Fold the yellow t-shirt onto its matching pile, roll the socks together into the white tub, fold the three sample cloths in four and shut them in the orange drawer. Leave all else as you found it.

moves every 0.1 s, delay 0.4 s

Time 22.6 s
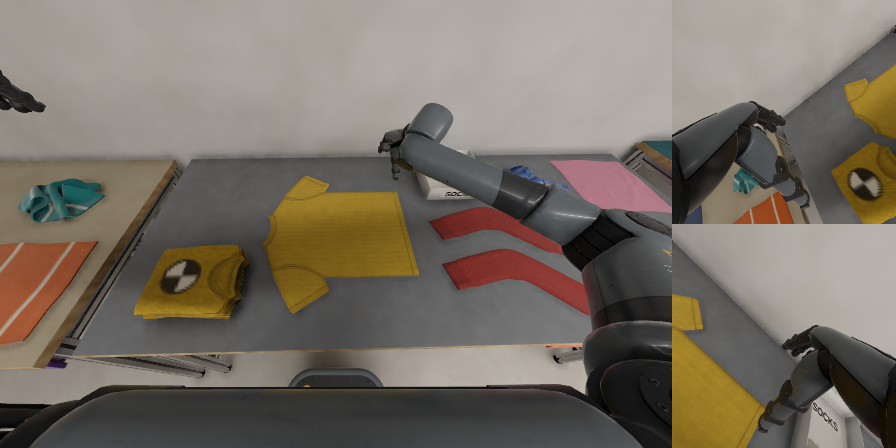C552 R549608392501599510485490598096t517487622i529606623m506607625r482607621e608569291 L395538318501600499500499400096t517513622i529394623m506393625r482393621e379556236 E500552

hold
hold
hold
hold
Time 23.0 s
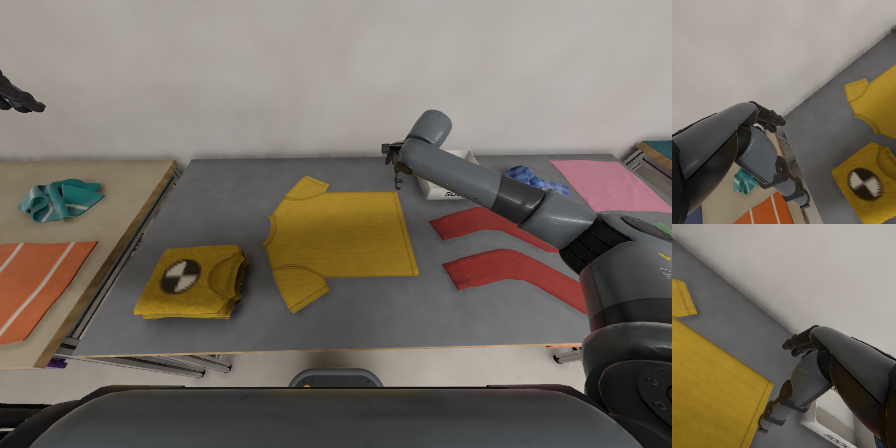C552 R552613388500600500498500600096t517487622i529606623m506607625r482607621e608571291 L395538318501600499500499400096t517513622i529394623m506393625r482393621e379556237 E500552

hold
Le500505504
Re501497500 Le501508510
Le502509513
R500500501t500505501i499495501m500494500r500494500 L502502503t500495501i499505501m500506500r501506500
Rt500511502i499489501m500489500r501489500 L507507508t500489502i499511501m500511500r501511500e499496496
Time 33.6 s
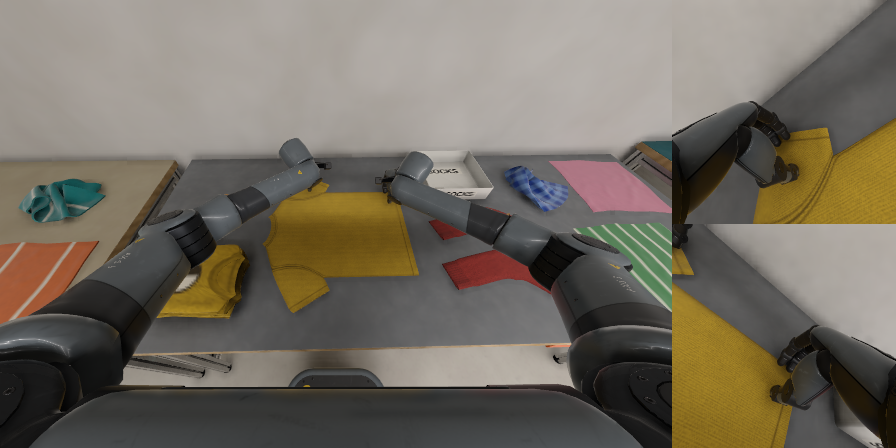C552 R553639391500600500499500600029t517523624i526569624m506569625r485570621e602581291 L483642406500600500501500400036t517480623i526427625m506427625r485427621e439581303 E500552

R501505498t500505500i500496500m500494500r500494500 L500505497t500496500i500505500m500505500r500505500
R501505498t500505500i500496500m500494500r500495500 L500506497t500496500i500505500m500505500r500505500
Rt500505500i500496500m500494500r501494500 L500506497t500496500i500505500m500505500r500505500
R501505499t500506500i500496500m500494500r501494500 L499506497t500496500i500505500m500505500r500505500
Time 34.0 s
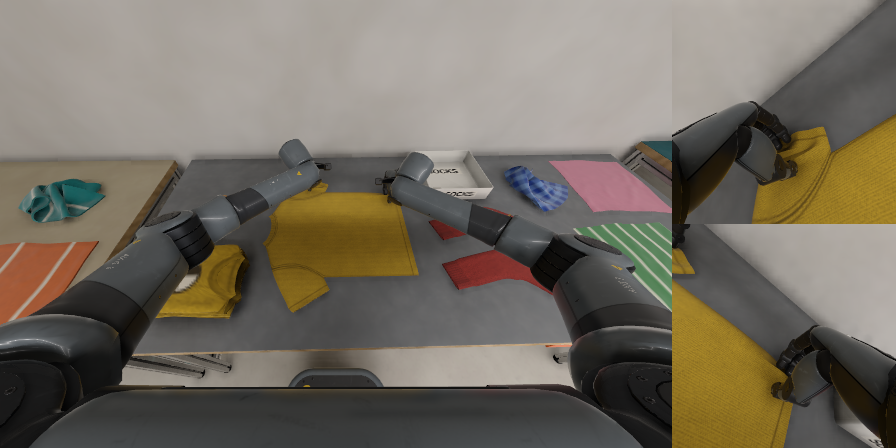C552 R553639390500600500499500600019t517527624i525564624m506562625r486563621e603581290 L483642405500600500501500400026t517476623i525433625m506434624r486433621e438582303 E500552

R501506498t500506499i500496500m500494499r501494500 L499506498t500496500i500505500m500505500r500506500
R501506498t500506499i500495500m500494499r501494500 L499505498t500496500i500505500m500505500r500506500
R501505499t500506500i500495500r501494500 L499506497t500496500i500505500m500505500r501506500
R501505499t500503500i499495500m500496500 L499506497t500496500i500505500m500505500r501506500
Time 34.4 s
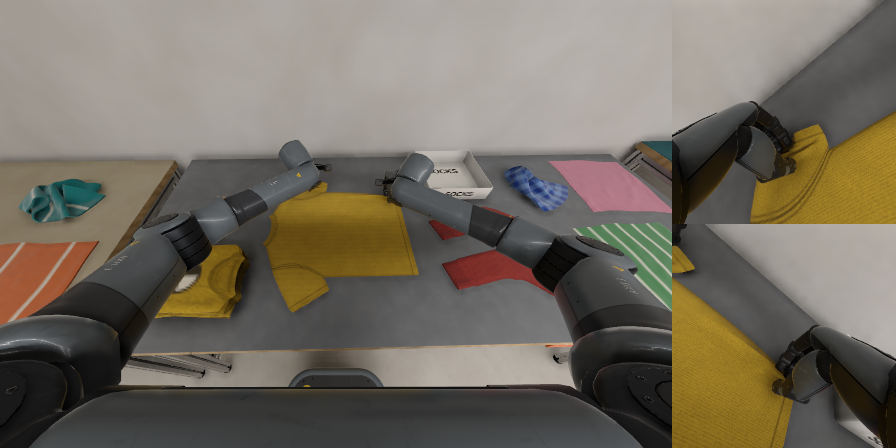C552 R553639390501600500499500600009t517532624i525560624m506555625r487557621e603581290 L483642404500600500501500400015t516471623i525439625m506440624r486439621e437582303 E500552

Rt500500499i499494500 L499505498t500495500i500505500m500505500r501506500
R501506499t500500499i499493499 Lt500495500i500505500m500505500r500505499
Rt501509498i500495498m500497498 Lt500495500i500505499m500505500
Rt503524492i499489494m500493496 Lt500494500i500505499
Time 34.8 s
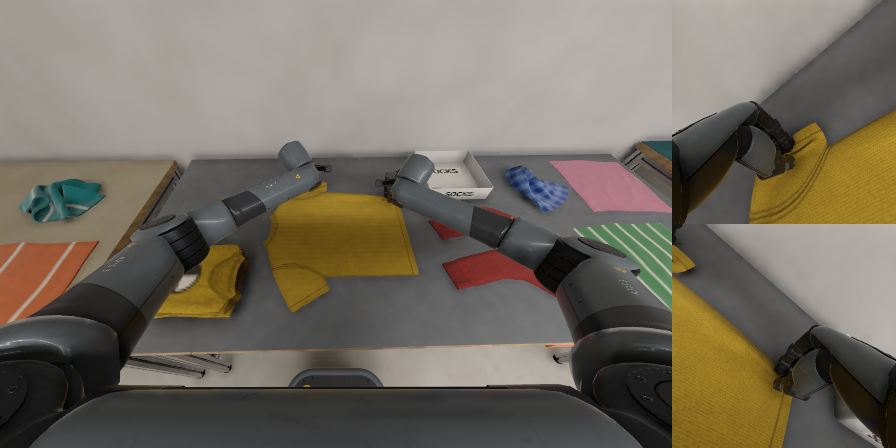C552 R553639389500600501499499600001t517536624i524556625m506550625r487549622e604582289 L483642403500600500501500400005t517467623i524445625m506446624r487446621e436583302 E500552

Rt505536484i499483491m500490494 Lt501492498i500505499m500502499
R501505500t506539480i498479489m500487493 Lt503477491i499513495m500507496
Ri498479489 Lt505464483i498521490m500512494
Lt506460479i498523488m500513493
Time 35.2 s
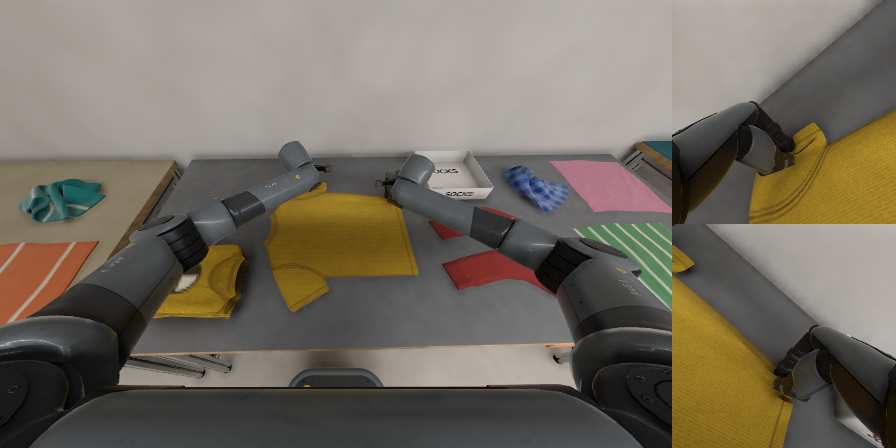C552 R553639389501600501498499600000t517535624i524551625m506549625r487548621e604582289 L483642402500600500501500400000t516465624i524449625m506450625r487452621e435583302 E500552

hold
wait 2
R501504500500500501500 L499503499501500500500
R501502499501500501500 L499499497502500500500
R501500498502500500500 L500494496502500500500
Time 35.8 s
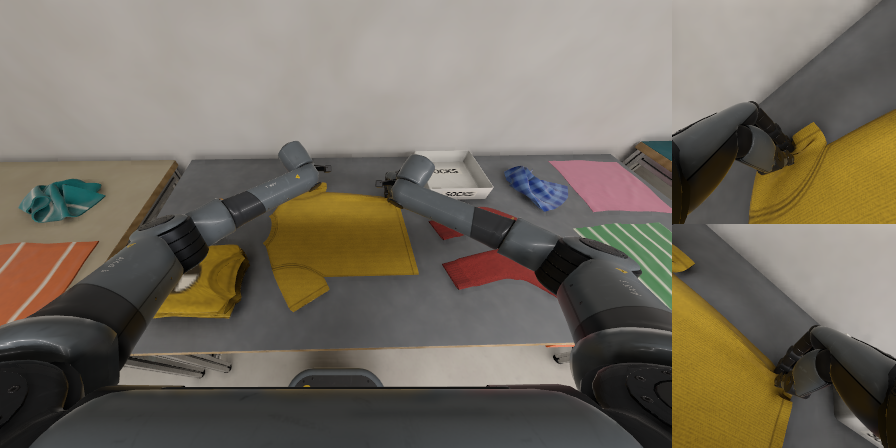C552 R553639388501600501498499600000t516539623i524552625m506550625r487548621e604582289 L483642402500600500501500400000t516463624i524449625m506451625r487452621e435583302 E500552

R501498498503501500500 L500490494503500499500
R502496497505501501500 L500487492505500500500
R501494495506500500500 L500486490506500500500
R501493494506500500500 L500486489506500500500
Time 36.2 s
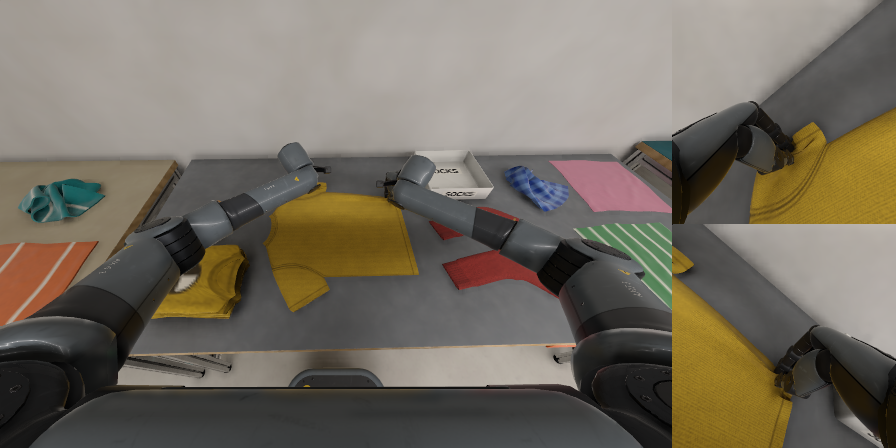C552 R553639388500600502498498600000t516539623i524552625m506550626r487548621e605582288 L483641401500600502501502400000t516463624i524449625m506451625r487452621e434583300 E500552

R501494495506500500500 L499487488506500500500i498524488
R500495495506500500500 L500490489505500500500
R500495495505500500500 L500492491504500500500
L500495494503500500500
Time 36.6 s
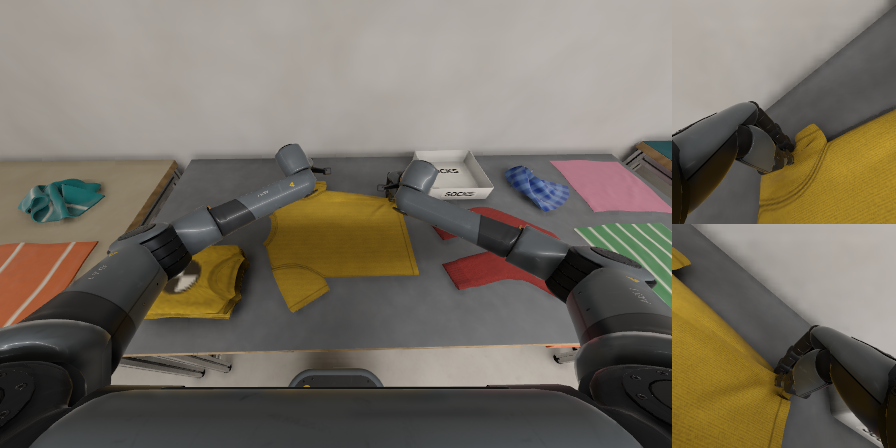C552 R553637386500600509499491600000t516540623i524551625m506549626r487548621e607583285 L483635398500600509501509400000t516463624i524449625m506451625r487452621e428584298 E500552

R500499499
hold
L500500501
hold
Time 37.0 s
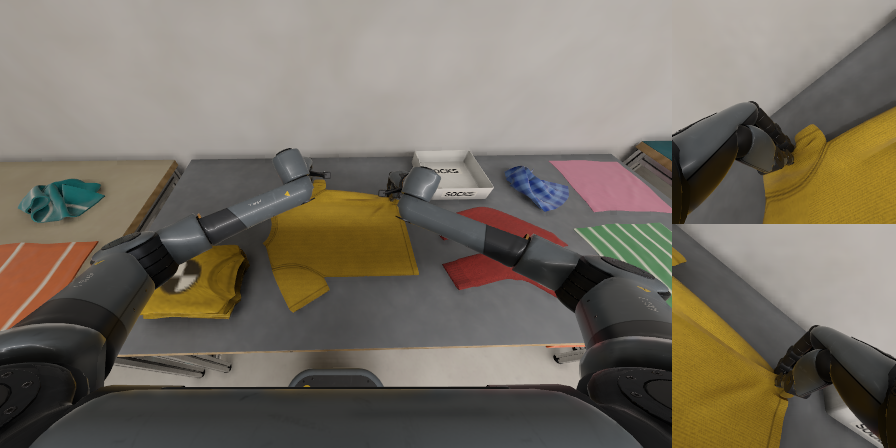C552 R554635385500599517499483599000t516540623i524551625m506549626r487548621e610584281 L483631394500599517501517401000t516463624i524449625m506451625r487452621e422586294 E500552

hold
hold
R500498498502500500500 L500495496501500500500
R500495496504500500500 L500489492503500500500
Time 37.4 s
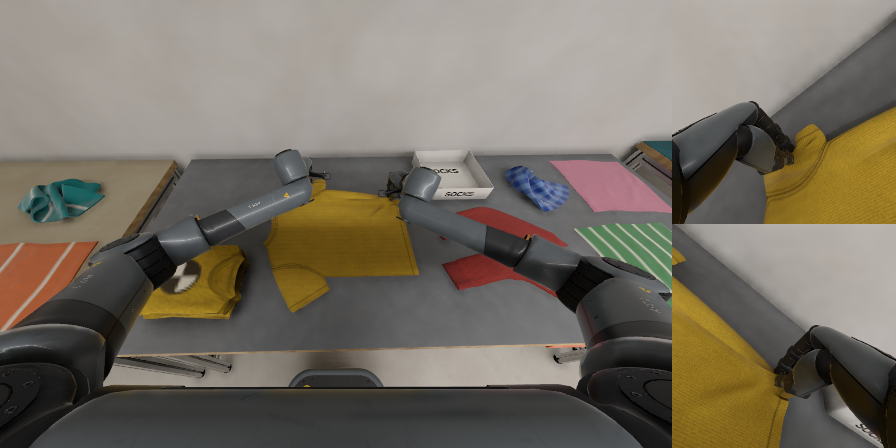C552 R553635384500599517499483599000t516540623i524551625m506549626r487548621e610584281 L483631393500599517501517401000t516463624i524449625m506451625r487452621e422586293 E500552

R500493494504500500500 L500485488504500501500
R500493493505499500500 L500484486505500501500
R501494493505500500500 L500487484505500500500e486499492
R501495492506500500500t506536481 L499490482505500500500
R500497491506500500500 L500494480506500500500
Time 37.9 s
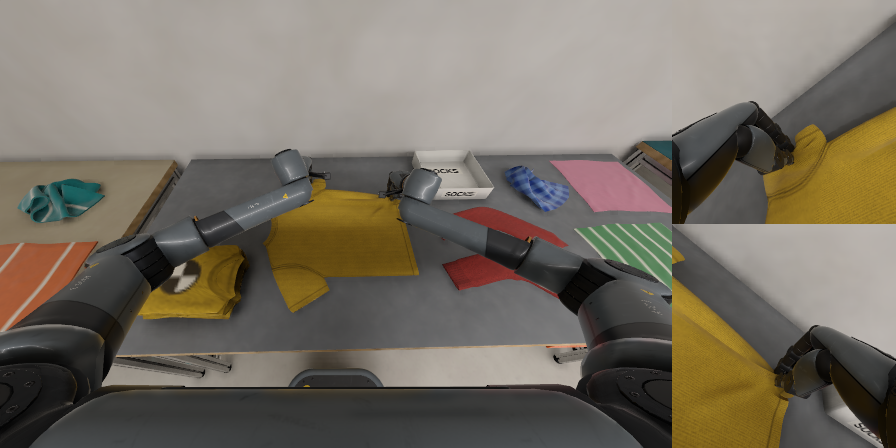C552 R553634384499598520499480598000t516540623i524551625m506549626r487548621e611584279 L483629392500598519501519402000t516463624i524449625m506451625r487452621e420586292 E500552

R501498490506500500500 L501498479506500500500
R501499490506500500500 L500500477506500501500
R500500489506500500500 L500502475506500501500
R500500488506500500500e505503488 L500503474506500500500
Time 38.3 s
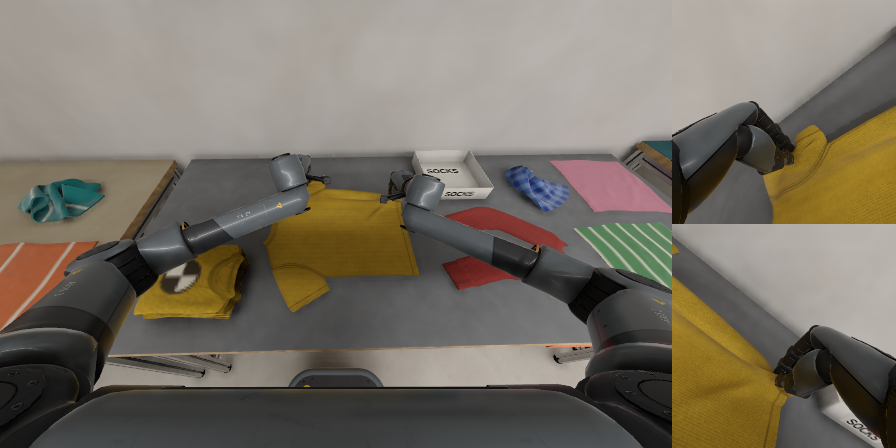C552 R553630381499596527499473596000t516540623i524551624m506549626r487548621e614585276 L483623385500596527501527404000t516463624i524449625m506451625r487452621e415586289 E500552

R500500488506500500500 L500503475506500500500
R500501490506500500500 L501505477506500500500
R500503491505500500500 L500508479505500500500e493505486
R500505491504500500500 L500512481504500500500
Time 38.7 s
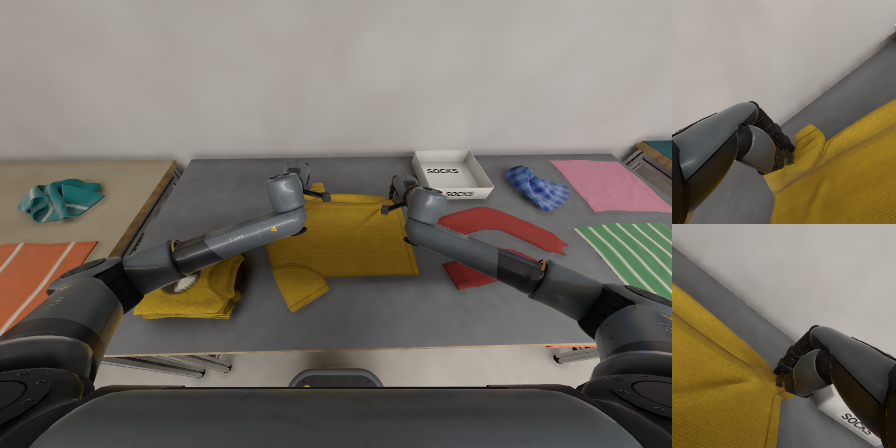C552 R553630377499593536499464593000t515541623i524551624m506550626r487548621e616588270 L483622376499593536501536407000t516463624i524449625m506451625r487452621e410590282 E500552

R500506492504500500500 L500514483504500500500
R500507493504500500500 L500516484503500500500
R500507493503500500500 L500516487503500500500
R500506494502500500500 L500515489503500501500
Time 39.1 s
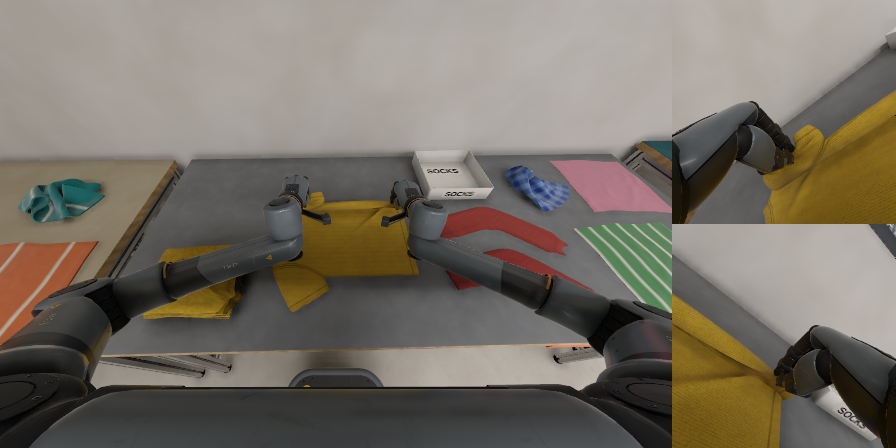C552 R553630373499590544499456590000t515541623i524550624m506550626r487548621e617590265 L483624366499590544501544410000t516462624i524449625m506451625r487452621e406593275 E500552

R500505496502500500500 L500513491
L500507495501500500500
L500503498
hold
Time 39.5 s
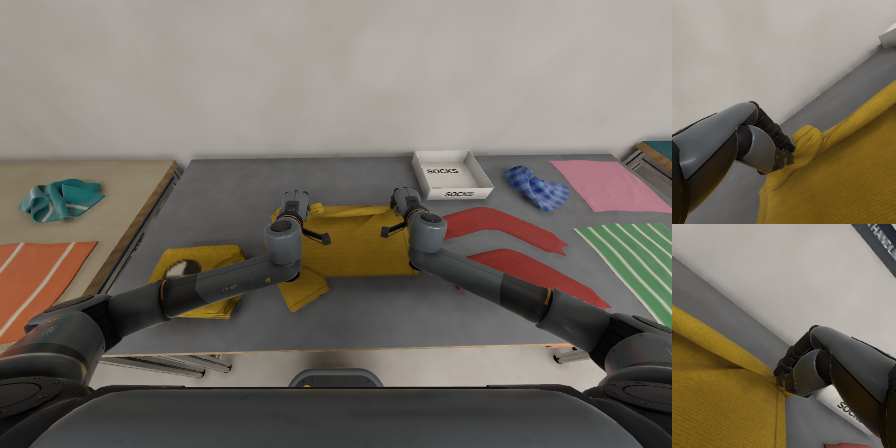C552 R553633369499588548499452588000t515542623i524550624m506551626r487548621e617592261 L483630359500588548501548412000t516462624i524449625m506451625r487452621e405597269 E500552

R500500500
hold
hold
Rt506528486i499486493m500490494r500503500 Lt505468484i498519491m500508495r500497501
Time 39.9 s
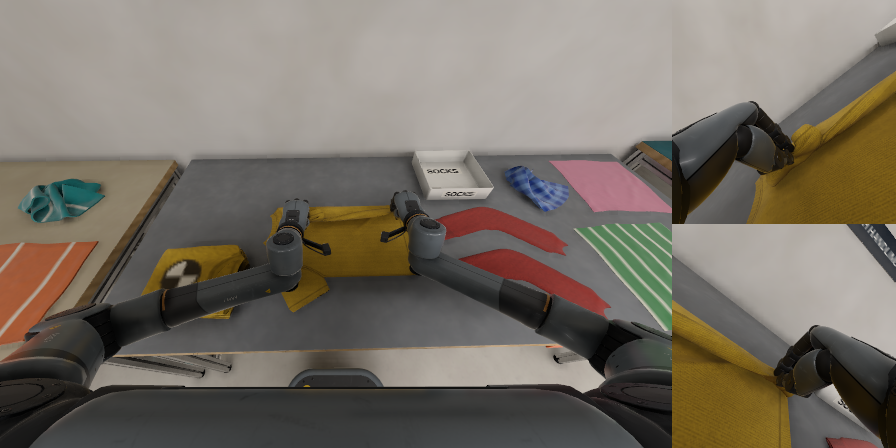C552 R554634368499587550499450587000t515542623i524550624m506551626r487548621e617594259 L483634356499587550501550413000t516462624i524449625m506451625r487452621e405598267 E500552

R500500499t503506496i500503499m500507499r499515501 L500500499t502490495i500500498m500492499r499488502
R500500498t502481501i502521501m500518499r498524501 L500501498t501514499i502480500m500481500r498478501
R500500497t502473501i502525501m500524499r498525501 L500502497t500523500i502477500m500477500r498477500
R500500497t502473501i502524500m500519499r499514499 L500502497t500526501i502479499r499485499
R500501498t500487500i501511500m500511499r499508498 L500502497t500513500i501488499m500488499r499490499
R501501498t500497500 L500502497t500504500i500495499
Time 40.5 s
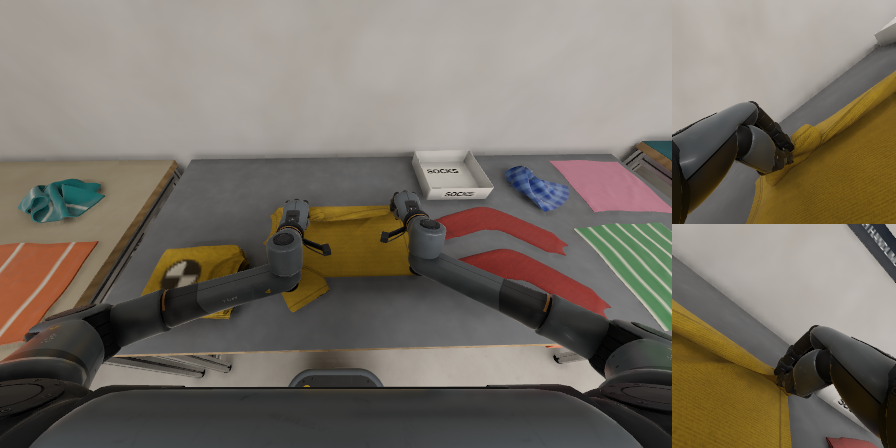C552 R553634368499587550499450587000t515542622i524553624m506555626r487556622e617594259 L483634356499587550501550413000t516461623i524446625m506446624r487445622e405598267 E500552

R500501497m500501500 L500502497i500499500m500497500
R500501497r500501500 L501502497
R500501497 L501502497500500499500
R500501497 L500502497
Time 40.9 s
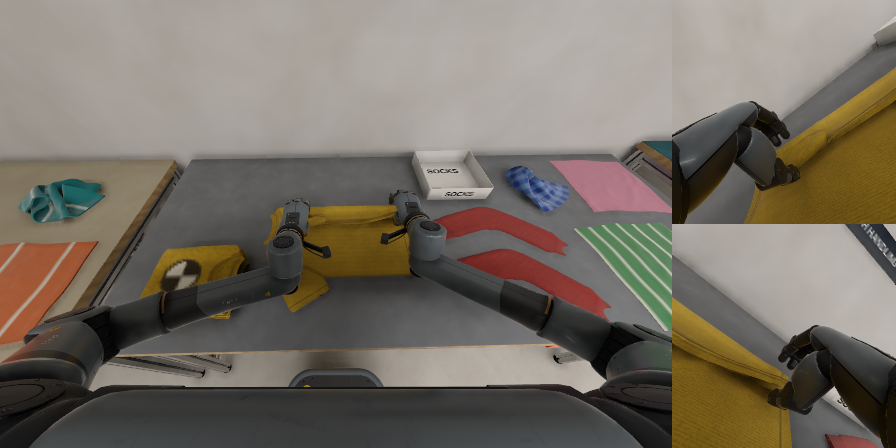C552 R553634367499587550499450587046t517515623i526578625m506577625r485576621e617594258 L483635355499587550501550413044t517484623i526423624m506424624r485424621e405599266 E500552

R500500497 L500502497
R500500498
R500500498 L500501498e498497502
Le498497502
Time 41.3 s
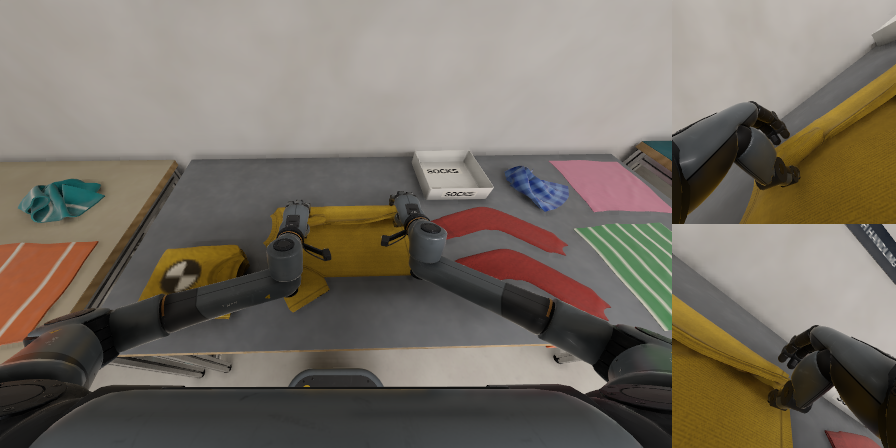C552 R554635366499587550499450587046t517516624i526578625m506578625r485578621e618594257 L483636354500587550501550413045t517485623i526423624m506422625r485422621e405599265 E500552

hold
hold
hold
hold
